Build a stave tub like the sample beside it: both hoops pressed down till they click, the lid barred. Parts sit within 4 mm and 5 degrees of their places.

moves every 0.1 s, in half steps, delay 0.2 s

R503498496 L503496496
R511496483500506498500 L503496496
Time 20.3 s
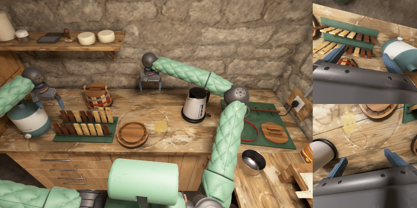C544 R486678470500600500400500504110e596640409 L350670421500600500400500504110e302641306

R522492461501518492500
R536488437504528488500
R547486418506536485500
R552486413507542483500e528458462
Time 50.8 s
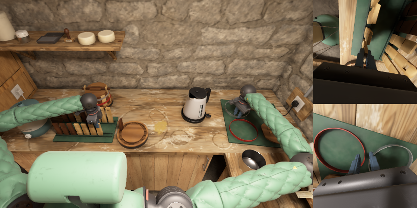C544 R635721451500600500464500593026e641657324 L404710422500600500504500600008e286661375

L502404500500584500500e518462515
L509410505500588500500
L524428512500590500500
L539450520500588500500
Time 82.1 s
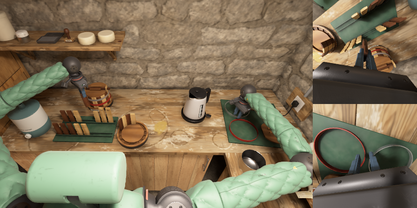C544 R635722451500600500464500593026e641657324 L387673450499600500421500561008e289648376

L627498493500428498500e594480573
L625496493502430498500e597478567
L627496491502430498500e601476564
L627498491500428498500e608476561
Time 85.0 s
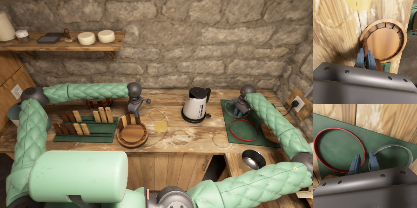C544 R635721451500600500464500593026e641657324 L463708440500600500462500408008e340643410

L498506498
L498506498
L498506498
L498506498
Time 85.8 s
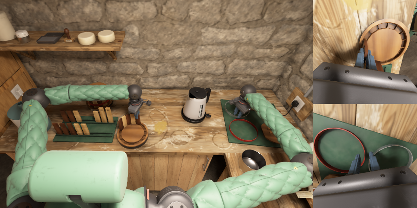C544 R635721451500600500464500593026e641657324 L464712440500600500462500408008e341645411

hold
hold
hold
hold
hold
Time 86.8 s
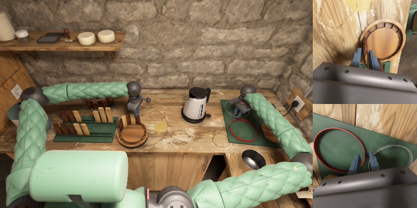C544 R635722451500600500464500593026e641657324 L463706440500600500461500408022e340643410

R496496497 L440458507500590500503e464510486
L424476509500594500500e448516480
L409488510500594500500
L405496510500592500500
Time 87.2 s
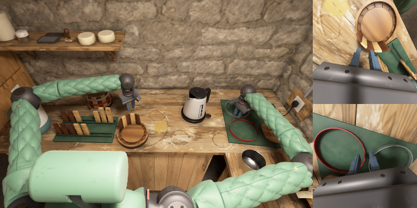C544 R635721451500600500464500593026e641657324 L455694441500600500417500444025e332640406

L403498509500594502500
L405498512500592502500e442524469
L405498512500592500500e443520465
L403498509500592500500e443524463
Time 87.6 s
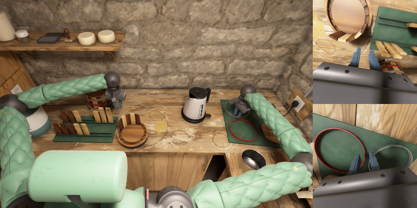C544 R634721451500600500464500593026e641657324 L433693444500600500402500519025e317645399

L401498511500594500503e445522461
L401496511502594500500
L405498512502594500500
L416508509500592502500
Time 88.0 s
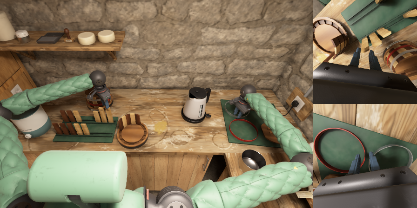C544 R635721451500600500464500593026e641657324 L415693447501600500430501571025e302649389

L430520507500584502500e471524475
L453530505500558500500e484518485
L475536502500528500500
L492528499502510500500
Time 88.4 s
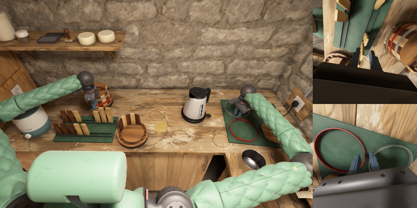C544 R634721451500600500464500593026e641657324 L395696449500600500496500600028e291654379

L496516497
L496504497500500500500
hold
hold
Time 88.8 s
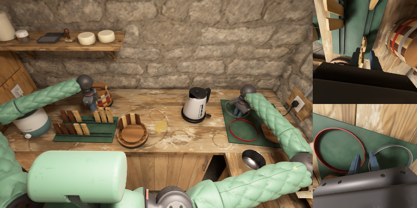C544 R635722451500600500464500593026e641657324 L393701450500600500503500600028e289657377

hold
L499518496500500500496
L499538496500500500492
L499548496
L498544498
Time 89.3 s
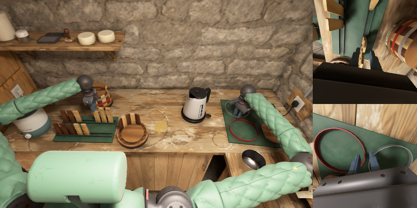C544 R634721451500600500464500593026e641657324 L393702450500600500503500600028e289658377

L498532498
L498522498
L499508496
hold
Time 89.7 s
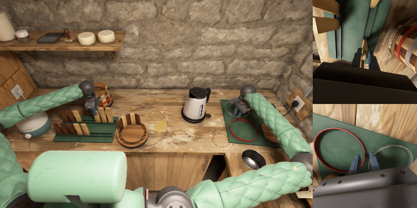C544 R634721451500600500464500593026e641657324 L393713449500600500503500600020e289663377

L498498498
L498498500500500500480
hold
hold
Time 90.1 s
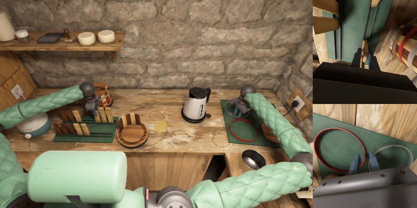C544 R635721451500600500464500593026e641657324 L393714449500600500503500600020e289663377

hold
hold
hold
L499468496e507484507
L498436498502496500500
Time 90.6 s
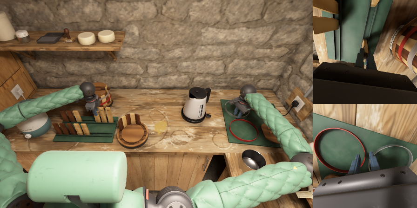C544 R634721451500600500464500593026e641657324 L393714449500600500503500600008e289663377

L498400498502478500500
L499378496500458500500e516452513
L498362498500448500500e520438513
L498358498500446500500e521434511
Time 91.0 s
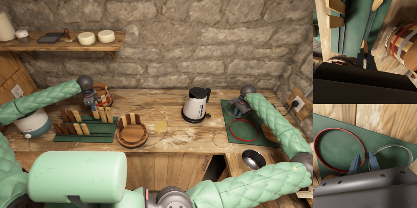C544 R635721451500600500464500593026e641658324 L393699449500600501492499600008e289658377

L498360498500446500500e524436512
L507364497500444500500e532436517
L539380494500438500500e548436530
L574408491500434500500e566438543
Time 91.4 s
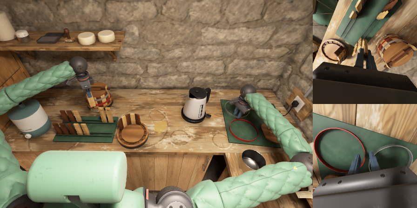C544 R635721451500600500464500593026e641657324 L394669449500600500453499588008e292643378

L609446486500436500500e583448555
L626480485500442500500e590462560
L634496484500444498500e598466562
L632498484500446498500e600470558
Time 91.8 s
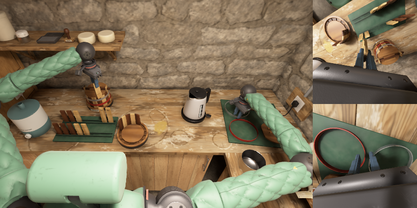C544 R635721451500600500464500593026e641657324 L408653448499600500421499562008e303629385

L630498482500446498500e605472555
L630498482500446498500e612470550
L632496484502446498500e617468544
L630502484502446498500e619472541
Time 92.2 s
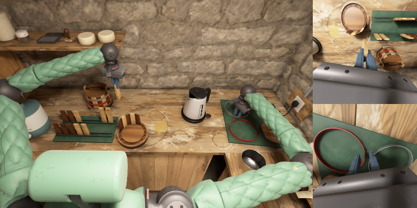C544 R635722451500600500464500593026e641657324 L438653445499600500403499524008e324621396

L618526482500440498500e608484535
L600556481500432498500e594498531
L555594484500434498500e555522527
L510618485500442498500e517542523
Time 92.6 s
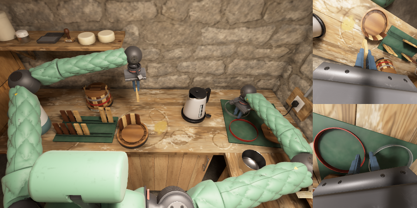C544 R635722451500600500464500593026e641657324 L467655442499600500402499482008e346614403

L486634486500444498500e499550520
L482630487500450500500e501554520
L488616488500468500500e505550519
L492598489
